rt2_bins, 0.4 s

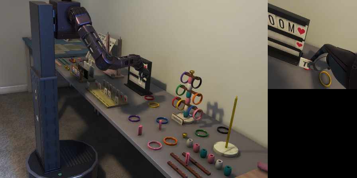R 505 -219 146, 6 37 -93, 99 -13 1, 0, tips 12 32 105, 14 44 106, 6 37 55, -8 34 49, -18 34 44. Base. Camera -499 -1739 738, 49 80 -35, 86 -51 6

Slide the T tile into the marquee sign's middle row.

0 175 131 129 128 128 128 255 128 128 128 128 128 128 128 128 128 128 128 128 128 128 128 128 128 128
